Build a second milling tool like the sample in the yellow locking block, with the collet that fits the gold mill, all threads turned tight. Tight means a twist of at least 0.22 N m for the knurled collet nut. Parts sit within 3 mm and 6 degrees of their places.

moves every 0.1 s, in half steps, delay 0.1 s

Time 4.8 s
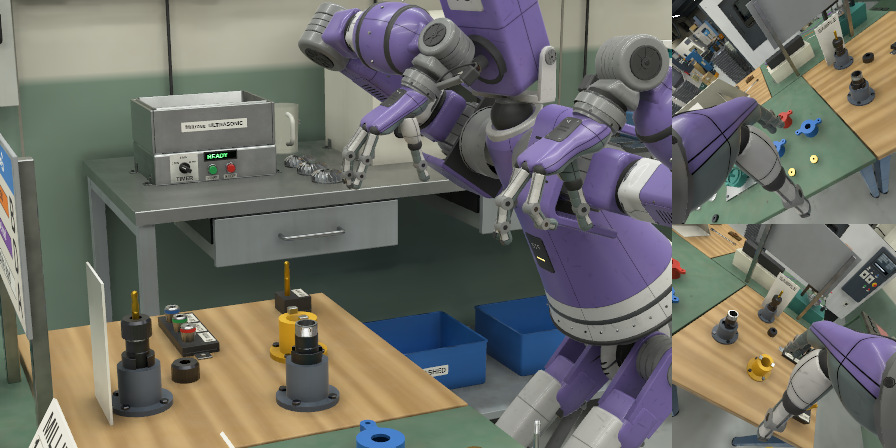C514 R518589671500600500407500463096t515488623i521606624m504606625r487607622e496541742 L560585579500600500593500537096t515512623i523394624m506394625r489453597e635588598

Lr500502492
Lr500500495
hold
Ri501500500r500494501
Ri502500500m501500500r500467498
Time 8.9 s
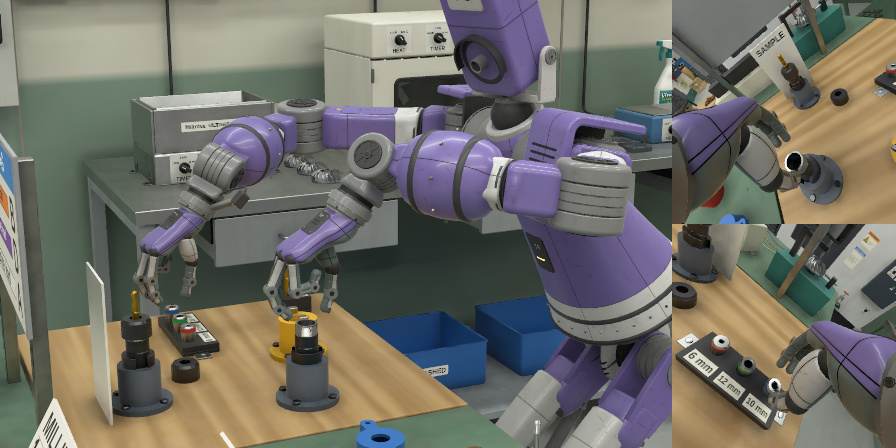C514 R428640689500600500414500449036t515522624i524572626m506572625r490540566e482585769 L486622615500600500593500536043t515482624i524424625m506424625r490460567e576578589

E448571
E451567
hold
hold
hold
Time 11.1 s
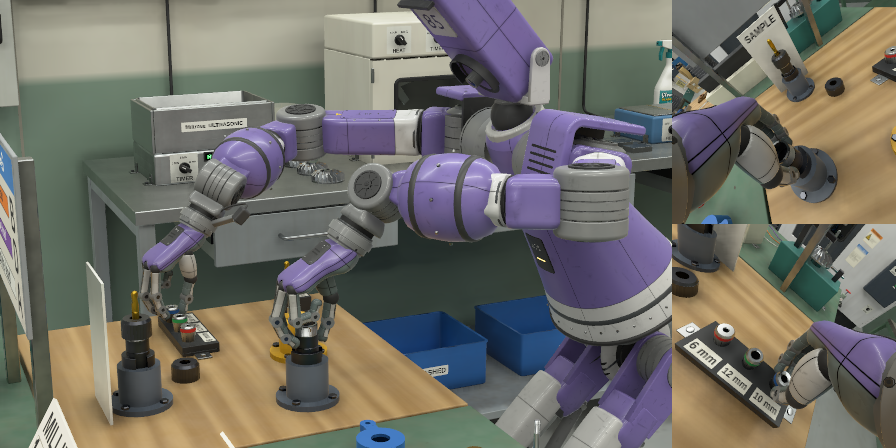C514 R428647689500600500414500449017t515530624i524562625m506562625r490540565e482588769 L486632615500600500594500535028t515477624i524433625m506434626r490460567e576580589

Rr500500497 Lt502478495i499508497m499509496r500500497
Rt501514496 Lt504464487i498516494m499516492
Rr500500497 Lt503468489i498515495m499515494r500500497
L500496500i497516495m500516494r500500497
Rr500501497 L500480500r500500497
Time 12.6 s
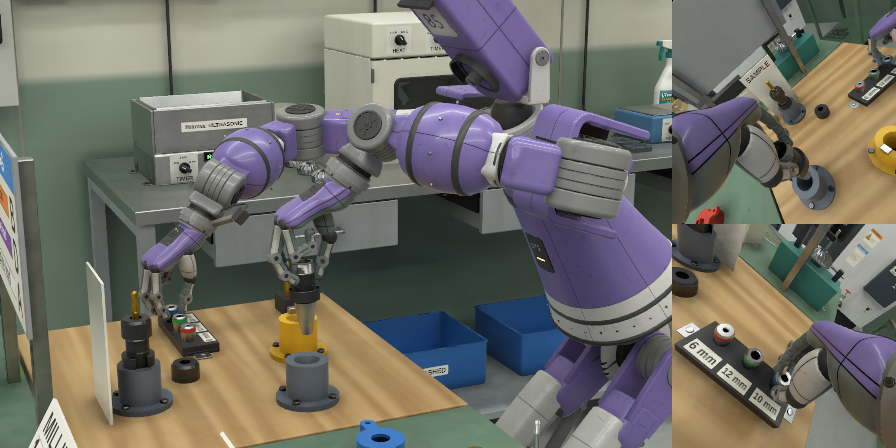C514 R428647689500600500414500449016t515531624i524561626m506562625r489542556e482588769 L485612623500600500599500515020t517472624i524435625m499438624r490458556e575572590

L494498553500538500500t502460480i496522491m506520489r500499499
L494498553500540500500
L495500554500540500500t501460481i497523491m506521489r500499500
L496498552502538501500e477508506
L495498554502538501500t500460481
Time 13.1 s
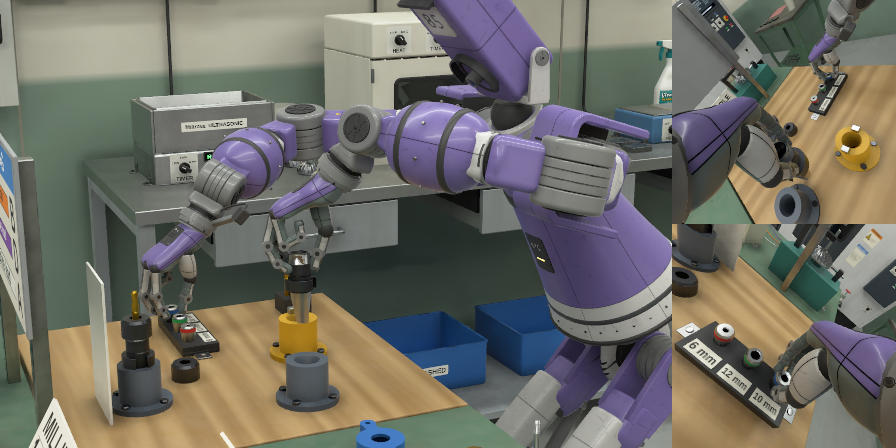C514 R428647689500600500414500449016t515531624i524561626m506562625r489542556e482588769 L484612636500600500598500481021t517472624i522435625m501437625r490457555e570572592

L494500551500538500500t500459480i496522491m499522488
L494500553500540500500
L495500554501540498500t508458480i496519492
L494500551503538499500t515459481i496516493
Rt502514496i498492497r500501500 L495504549502536501500t520460482m493525488
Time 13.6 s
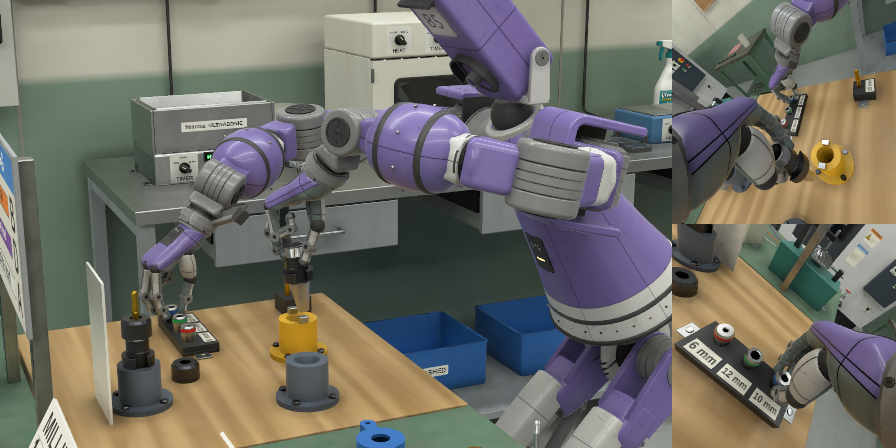C514 R428647689500600500414500449016t515531624i524561626m506562625r489542556e482588769 L482613650501600500585499448019t501472622i525441624m512434626r490457556e563573594

L495514545500534500500t521459481m492525487
L497526532500524500500
L499530515t519458480m492526487e491504504
L503520504500502500500e500500500
Le503496499
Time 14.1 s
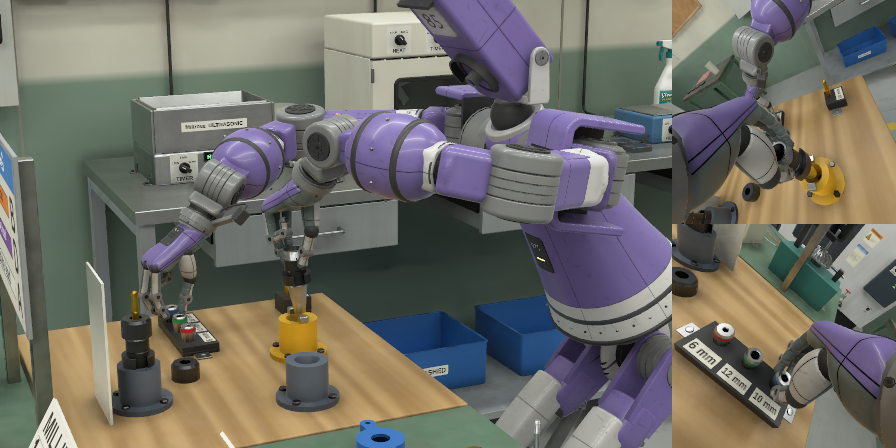C514 R428647689500600500414500449016t516530624i524561625m506562625r489543556e482588769 L481619659501600500571500429023t513474624i525437624m512434626r490457556e556575597

L500498500
hold
L500498500500502500500m493522488
L500498500498512504500
L501502503496524507500
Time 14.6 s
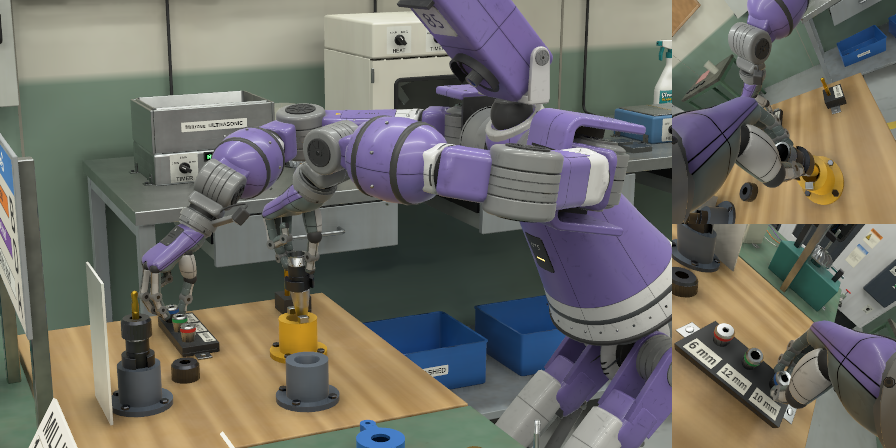C514 R428647689500600500414500449016t516531624i524561625m506562625r489543556e482588769 L481619659500600500570500428023t523475624i524437624m512437625r490457556e556576597

L500506504494532508500t500455478
L500510504494532508500
L501518503495524506500e495498502
L502530501496516503500t499456478e497500501
L502536501
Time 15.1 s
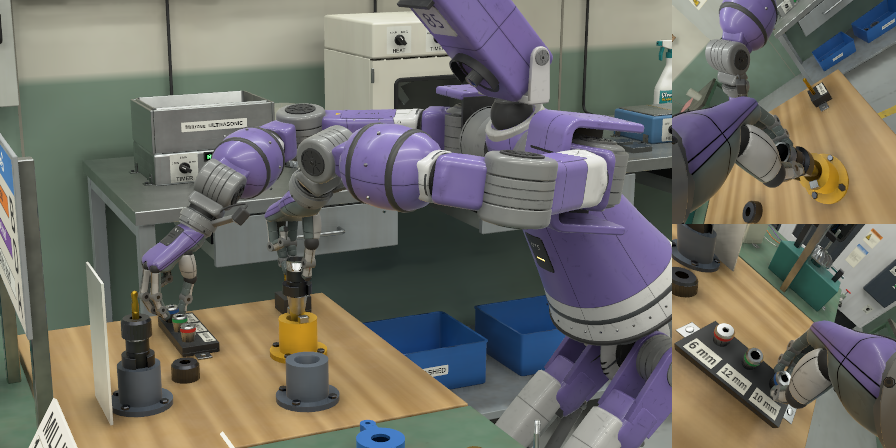C514 R428647689500600500414500449016t516531624i524561625m506562625r489543556e482588769 L481623660494600497552500415023t523475624i523437624m510437625r490457556e555577598

L502540501500502500500
L500530500t498456478i498518493
L500522500e500500500
hold
L502500501i496516494
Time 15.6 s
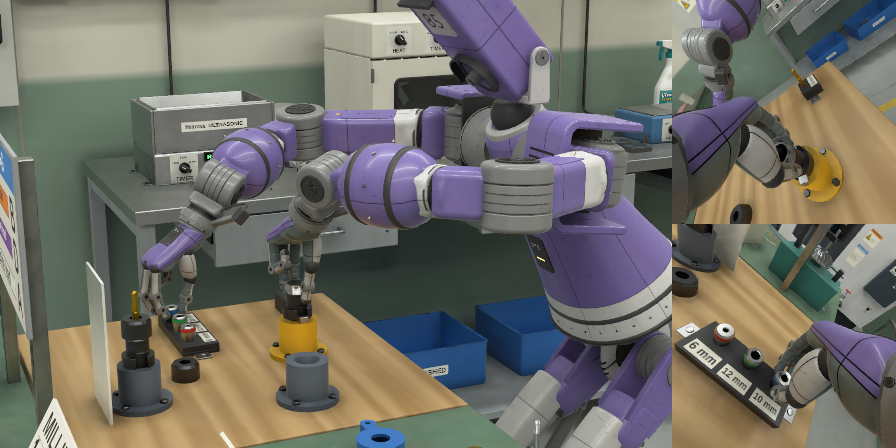C514 R428647689500600500414500449016t516530624i524561625m506562625r489543556e482588769 L481632660493600496549500413023t520475624i525438624m511436625r490457556e555579598

hold
L500498500
L498502499t499466487i498513496m495519491
Lt499488497i500505499m498506498
Lt500501500i501500500m501500500
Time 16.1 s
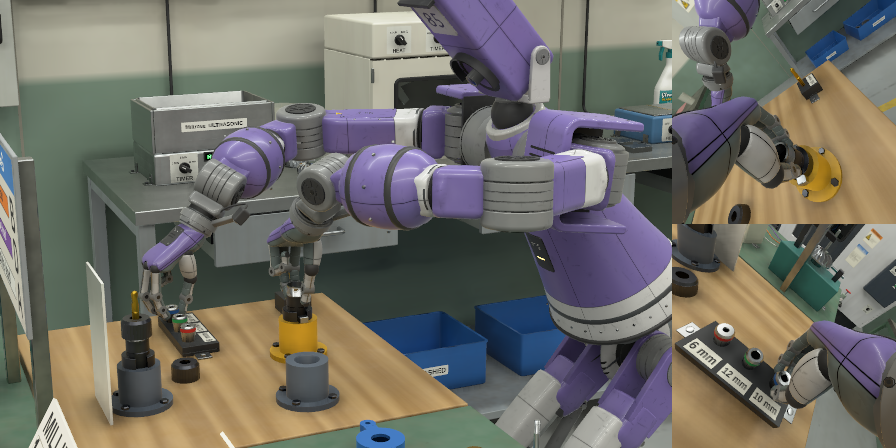C514 R428647689500600500414500449016t516530624i524561625m506562625r489543556e482588769 L481632660493600496549500413023t519475624i524437625m510436625r490457556e555579598

Lt500501500i500499500m501499500
L500498500t500501500i500498500m501498500
L500484500t499501500i500498500m501498500
L500466500t499504500i500494500m500494500r500501501
L500442500t497508499i500488500m499490499r500501505
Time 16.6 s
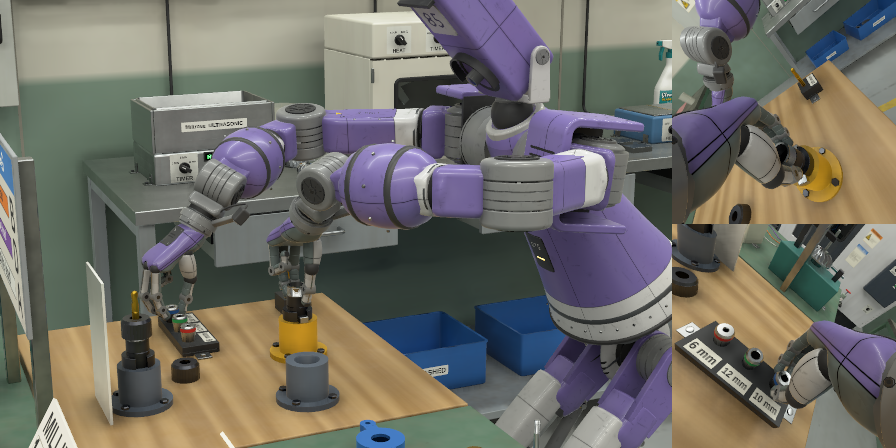C514 R428647689500600500414500449016t516530624i524561625m506562625r489543556e482588769 L481631660493600496549500413029t519478625i525434625m511433625r490457556e555578598

L502424501t497510500i500485501m499487500r500501505
Rt500514496m500494498 L502414501t497507500i499490500m497490500r500501505
L500420500t498503500m497495500r500501505
L498436499m497498500r500501504
L500460500r500501503
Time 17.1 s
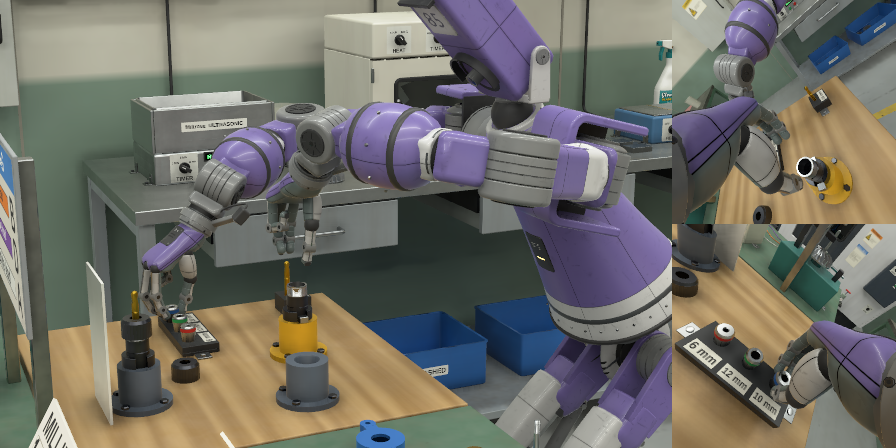C514 R428647689500600500414500449016t515531624i524561625m506562625r489543556e482588769 L481613660493600496549500413054t516488624i524419625m508419625r490459563e555570599

L500480500m499500500
hold
hold
hold
L501502498
L501500494
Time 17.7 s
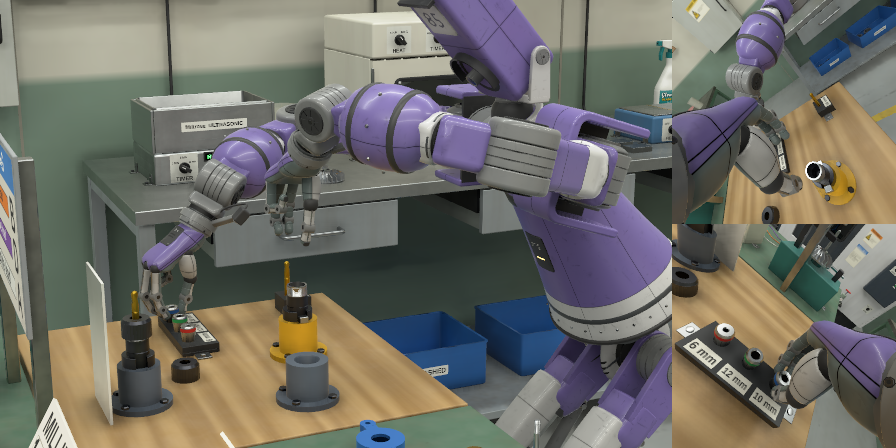C514 R428647689500600500414500449016t515531624i524561625m506562625r489543556e482588769 L481607660493600496549500413054t515488624i524419625m506419625r490460566e555567600

L502498483496496500500
L504494470493494501500
L506490458491490500500
L506486447490488502500e526480493
L510482436488484501500e538472490
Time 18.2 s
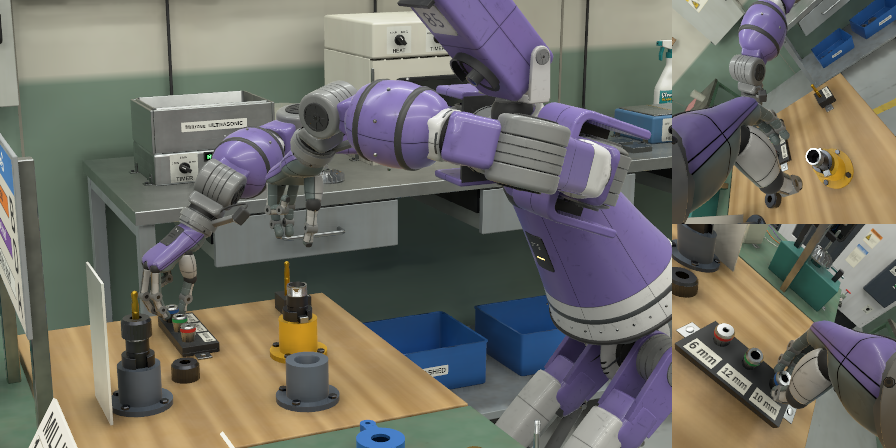C514 R428647689500600500414500449016t515531624i524561625m506562625r489543556e482588769 L482606653493599491554496416054t515488624i524419625m506419625r490460566e558566599

L515480425486482502500e546470489
L522474412484478501500e552466490
L528470404484476501500e559468489
L534466396486472502500e565470490
L543466392486470502500e572476490
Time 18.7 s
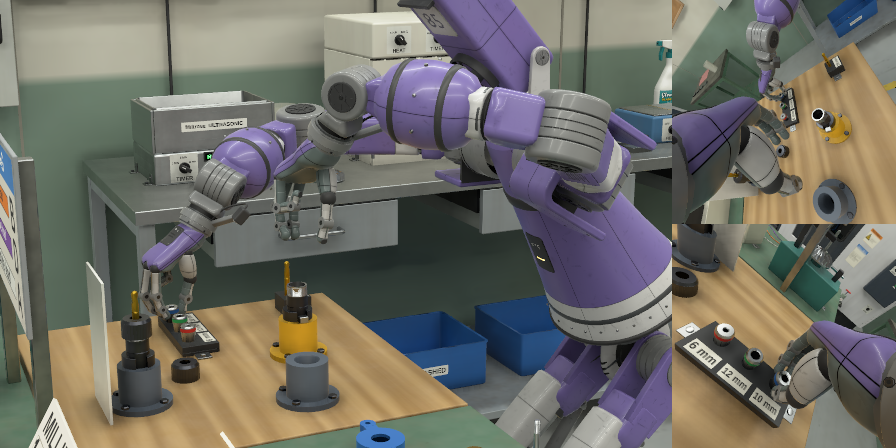C514 R428647689500600500414500449016t515531624i524561625m506562625r489543556e482588769 L487600631495597478568487428054t515488624i524419625m506419625r490460566e570559596

Rt502514496 L552466387488468501500e579482490
L560466389490466502500e582488492
L568470391494466504500e584496493
L576476397496466503500e586504494
L579482405501468503500e583514495
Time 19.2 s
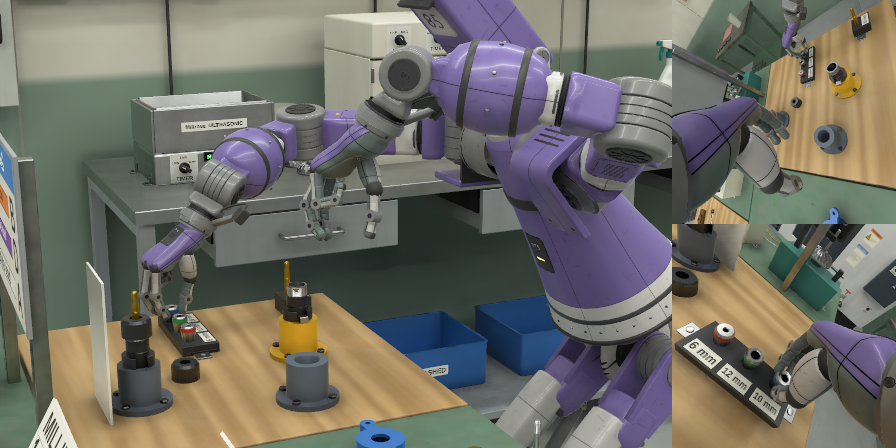C514 R428647689500600500414500449016t515531624i524561625m506562625r489543556e482588769 L502592603500595470586485451054t515488624i524419625m506419625r490460566e590555593

L580492413503468504500e581526496
L577502422507470504500e573536497
L575512435510474503500e569546497
L567522447513478505500e558554496
L556530461516482504500e545558496
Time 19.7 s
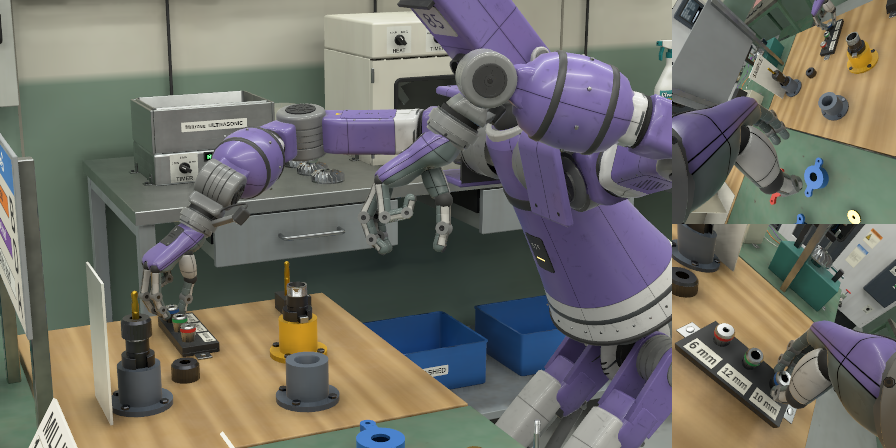C514 R428647689500600500414500449016t515531624i524561625m506562625r489543556e482588769 L522591583503597477596490474054t515488624i524419625m506419625r490460566e611563592

L542538474518484505500e534566495
L528542489516490504500e519568494
L513542502516496504500e508568493
L498542513517500502500e496566491
L487536522517504502500e482560491
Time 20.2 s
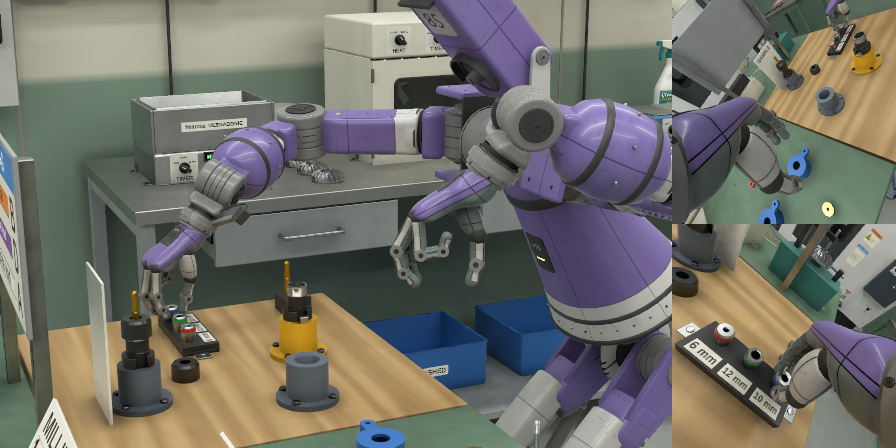C514 R428647689500600500414500449016t515531624i524561625m506562625r489543556e482588769 L529601580501600492598498482054t515488624i524419625m506419625r490460566e618581590

L478536531515508501500e471558492
L469526538513510502500
L462520544510514503500e454544493
L456514547508516502500e452536494
L454508551504516500500e445528494
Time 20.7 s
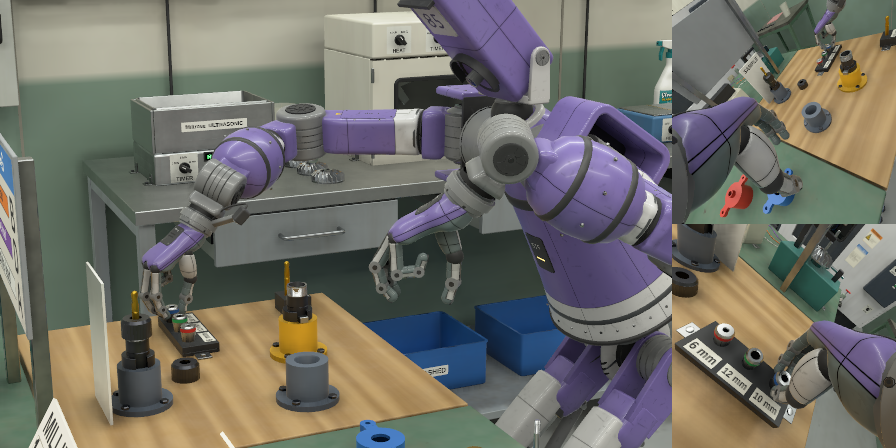C514 R428647689500600500414500449016t515530624i524561625m506562625r489543556e482588769 L522609589499600504596502474054t515488624i524419625m506419625r490460566e610595588

L456500552502516501500e446520495
L459498551500516500500e445514497
L465494547497516501500e452508498
L466492545497516501500e453500499
L470492541497514501500e460498500
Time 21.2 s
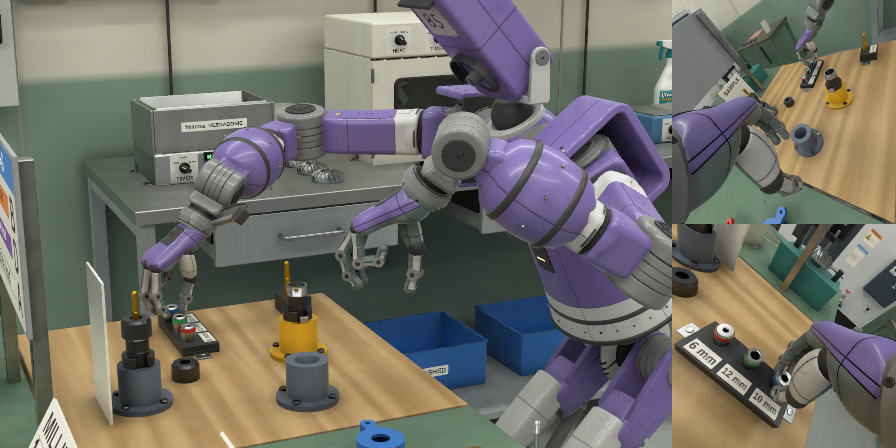C514 R428647689500600500414500449016t515531624i524561625m506562625r489543556e482588769 L511608603500600504591502459054t515488624i524419625m506419625r490460566e594600587

L476490535496510500500e466496501
L480492530496510500500e468496502
L483492525496508500500e475496501
L488494519497506501500e479494501
L492496512e488496501
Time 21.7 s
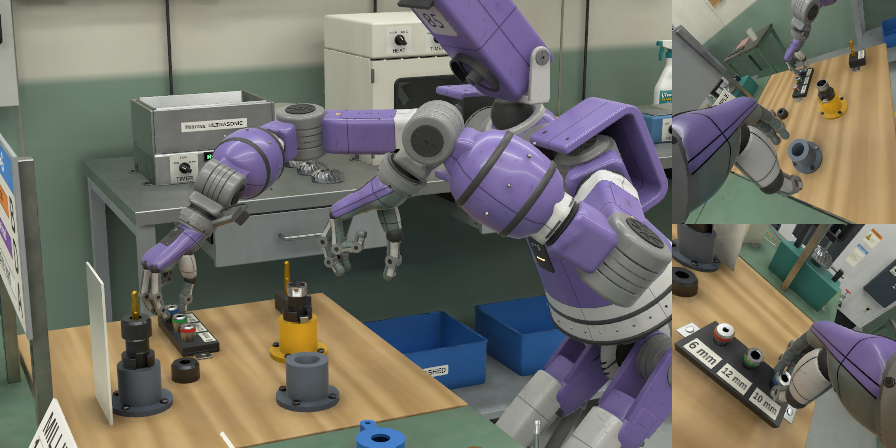C514 R428647689500600500414500449016t515531624i524561625m506562625r489543556e482588769 L506606610500600500588500452054t515488624i524419625m506419625r490460566e587599588

L497498505500502500500
hold
L500500500
hold
hold
R500484500
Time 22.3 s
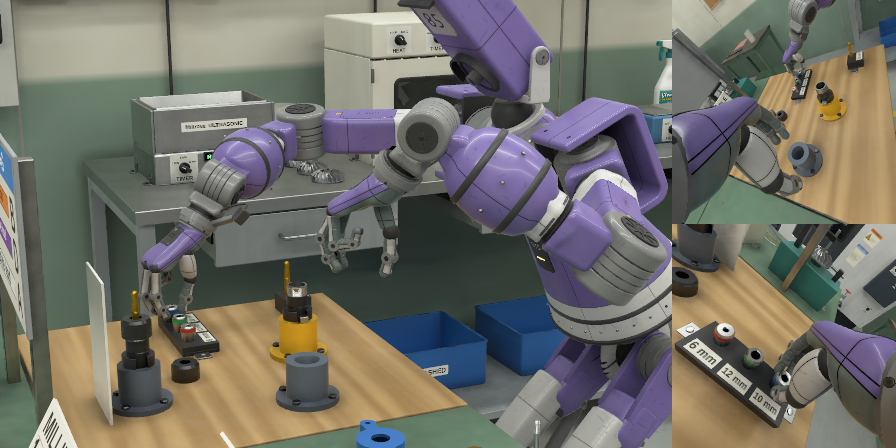C514 R428647689500600500414500449016t515531624i524561625m506562625r489543556e482588769 L505606611500600500587500451054t515488624i524419625m506419625r490460566e585598588

R500464500
R500438500
R503418499
R510404494500498500500
R524402488500494500500
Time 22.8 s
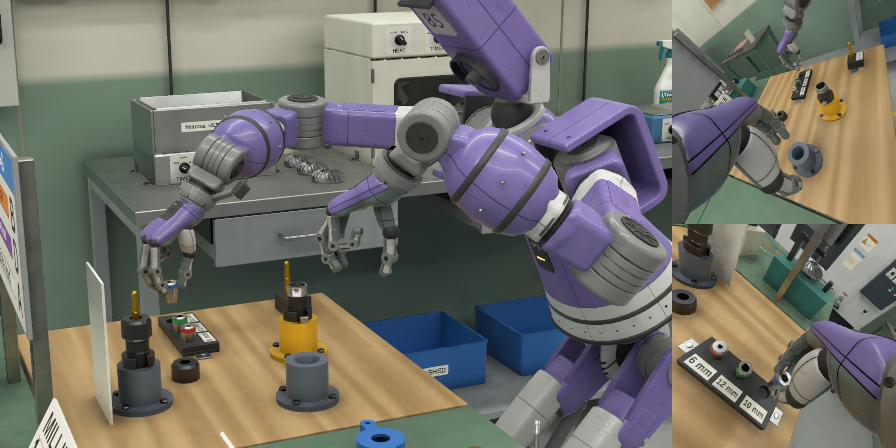C514 R429634689500600500414500449016t515531624i524561625m506562625r489543556e482583770 L505606611500600500587500451054t515488624i524419625m506419625r490460566e585598588

R547416474500490500500
R565436464500486500500
R582458454500482500500
R590474451500480500500
R591486449501480498500
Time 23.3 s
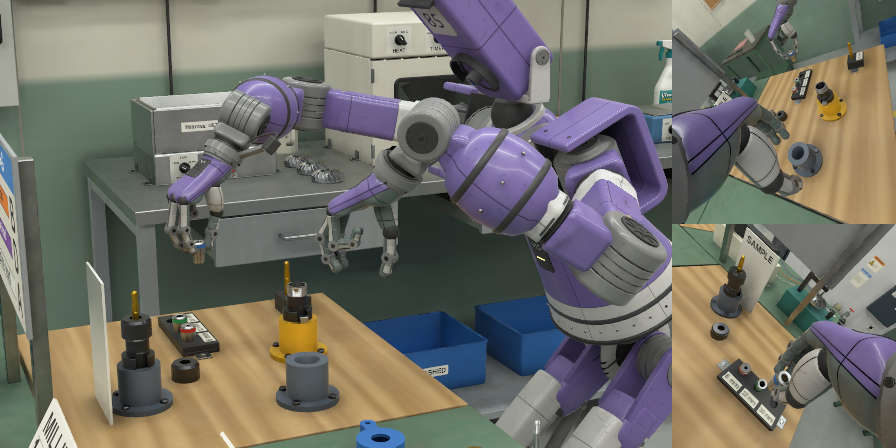C514 R444617681499600500421499439016t515531624i524561625m506562625r489543556e483574769 L505606611500600500587500451054t515488624i524419625m506419625r490460566e585598588

R591488449501480498500e499480470
R593490448501480498500
R593490448500480500500
R590490451500480500500
R584490453500482500500
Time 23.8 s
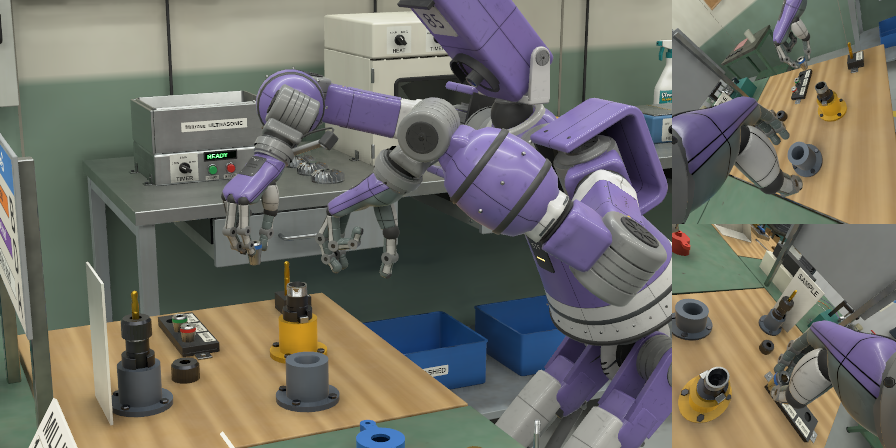C514 R467614668499600500432500426016t515531624i524561625m506562625r489543556e482570762 L505606611500600500587500451054t515488624i524419625m506419625r490460566e585598588

R572496460499486497500
R553502471499488497500
R531516482
R515524492500496500500
R506520496
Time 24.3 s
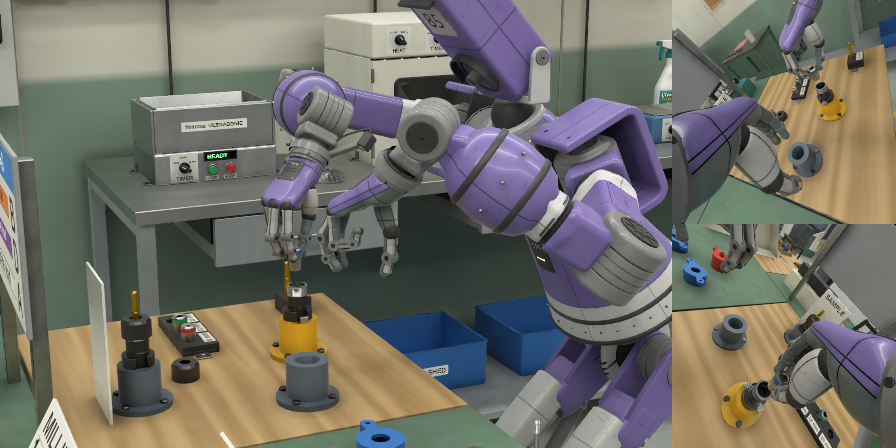C514 R481615660500600500440500420016t515531624i524561625m506562625r489543556e482569754 L505606611500600500587500451054t515488624i524419625m506419625r490460566e585598588

hold
hold
hold
R499510502498500504500t502512497m500495498
R499522502497500505500t502510498i499493498m500496499
R501530503t502509498i499494498m500497499
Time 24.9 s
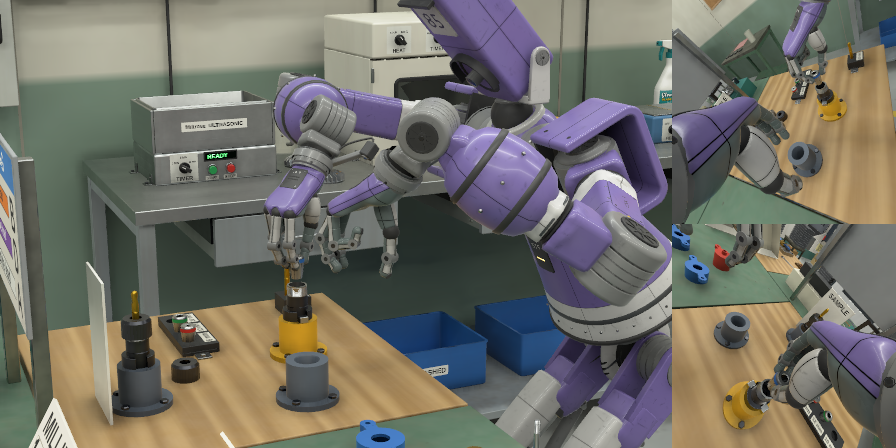C514 R482618659499600499441499419017t516530624i524561625m506562625r489543556e482571754 L505606611500600500587500451054t515488624i524419625m506419625r490460566e585598588

R500528500t501508498i499495498
R500524500e498506504
R500522500t500507498i499495499r500500501
R500514500m500498499
Ri499496499r500499501
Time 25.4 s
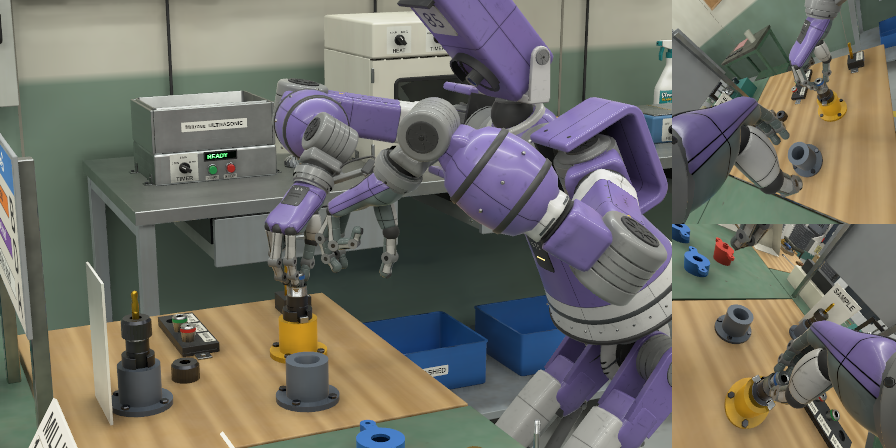C514 R481625660498600499441498419017t516529625i524561625m506562625r489543556e481574754 L505606611500600500587500451054t515488624i524419625m506419625r490460566e585598588

R500502500500500500500t501506499m500499500r500499501
Rr500499501
Rt500505499i499497499 L497502501
R500504500t500502500i500499500 L483508507
Rt500500499i500501500m500501500r500501499 L464516513
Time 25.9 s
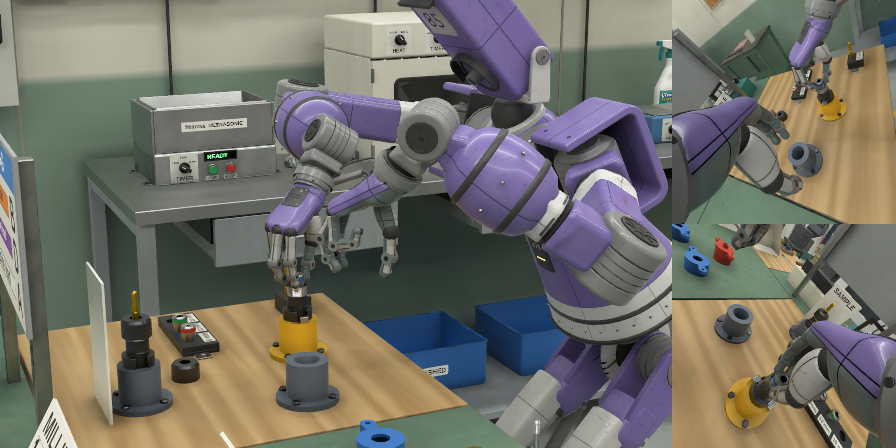C514 R481625660497600499441497419018t516529625i524561625m506562625r489542558e481574754 L505606611500600500587500451054t515488624i524419625m506419625r490460566e585598588

Rt500499500i500501500m500502500 L439528523
R500500500t500499500i500502500m500503500 L420536529
R500482500t500498500i500503500m500504501 L410540535
R501462503t500495500i500508500m500507501r500499502 L408542536
R498452517500502500500i500508500m500507501r500499505 L409542535
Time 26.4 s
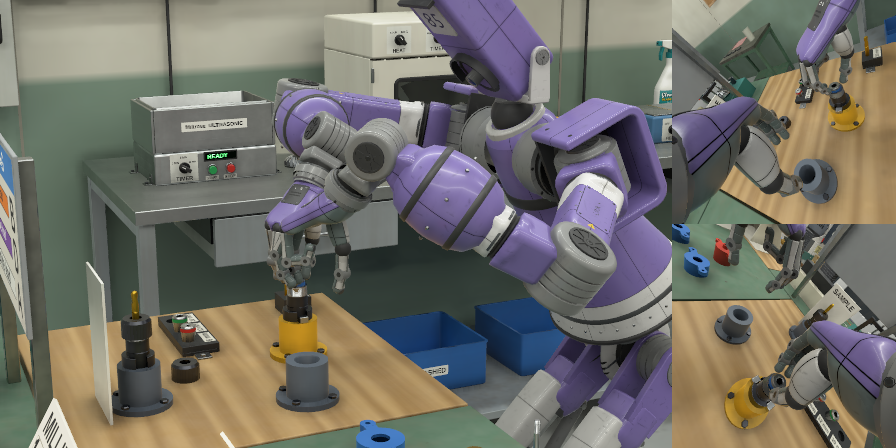C514 R481623659498600499441497419024t516526625i524564625m506565625r489543557e481573754 L487614618501600501587500451054t515488624i524419625m506419625r490460566e571602592

R496456534500504500500t499503500i500499500m500499500r500499505 L406544535
R492474561500508500500i500496500r500499505 L408544536
R490494582501510498500m500496500r501499504 L409542535
R486502598499510497500r501499504 L409540535
R485504609501512498500e524506604 L408542536
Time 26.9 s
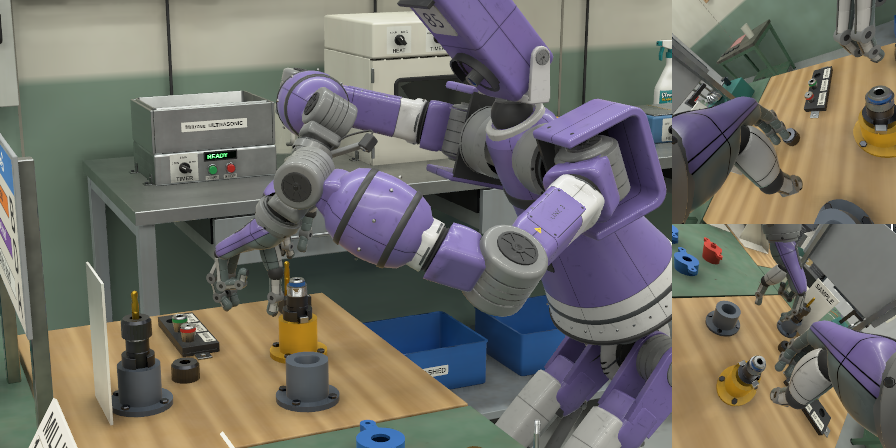C514 R480616673498600499436498423023t515528625i524565625m506566625r490541564e483570765 L464625627501600501587500451054t515488624i524419625m506419625r490460566e552606602

R486506616501512498500 L409542535
R486506612502512496500 L417540532
R486508607502512496500 L430548527
R487512597504512497500 L445556519
R492528574503508499500 L469552509
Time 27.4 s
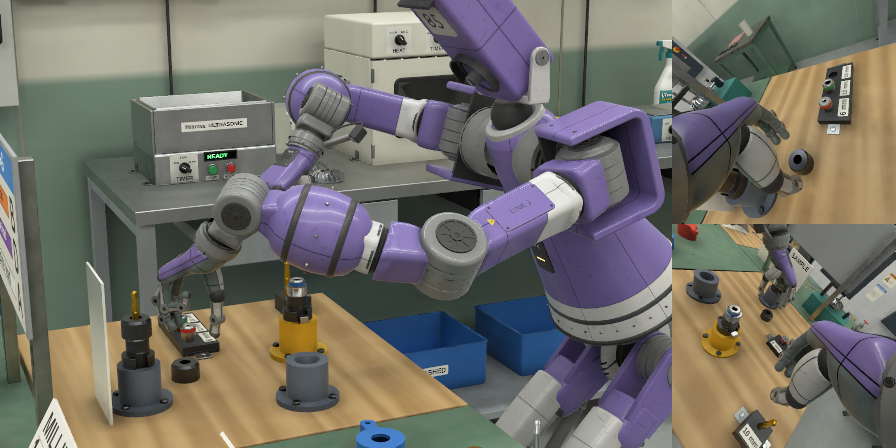C514 R476617702500600499428499430022t515528625i524565625m506565625r490540566e492574793 L443636636501600500587499451054t515488624i524419625m506419625r490460566e535605617

R495544554503506499500 L486544502
R497552528 L496526498
R499544511e506514510 L500510500
R499528502e501506503
Re501500503
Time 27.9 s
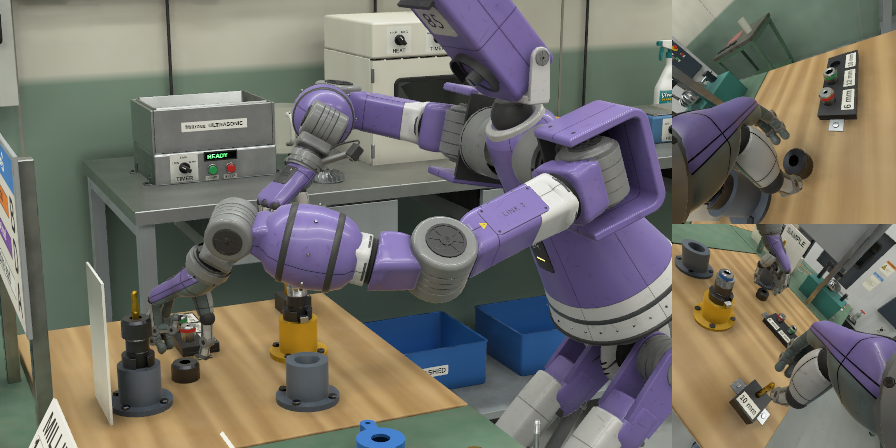C514 R476628711500600500426500433022t515528625i524565625m506565625r490540566e498580803 L440644636500600500587500451054t515488624i524419625m506419625r490460566e532608622

hold
hold
R501514498 L500518500
R501528498 L500536500t500497500i500503500m500502500
R500538500 L500544500t500495500i500505500m500505500
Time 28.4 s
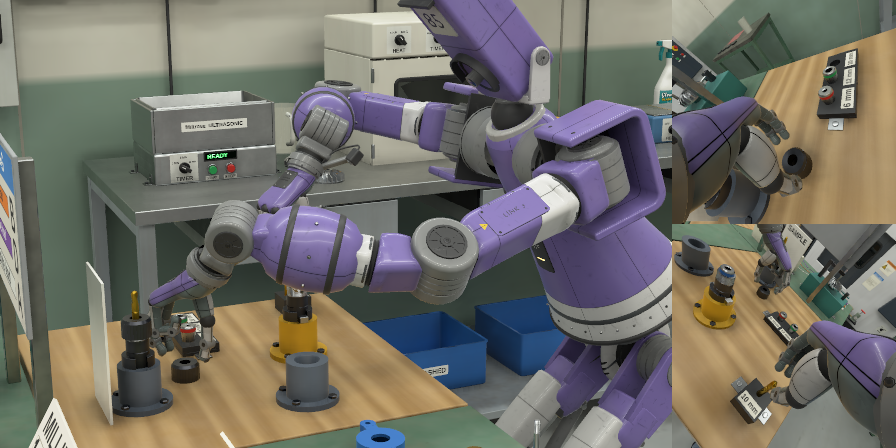C514 R476630711500600500426500433022t515528625i524565625m506565625r490540566e498581803 L440646636500600500587500451054t515488624i524419625m506419625r490460566e533608622

R500540500t500504500i500497500m500497500 L500536500t500495500i500505500
R500538500t500506500i500495500m500495500 L500524500t500495500i500505500m500505500
R502530501t500506500i500495500m500495500 L500510500t500496500i500504500m500505500
R499516502t500506500i500495500m500495500 Lt500496500i500504500m500505500
Rt500506500i500495500m500495500 Lt500496500i500504500m500505500
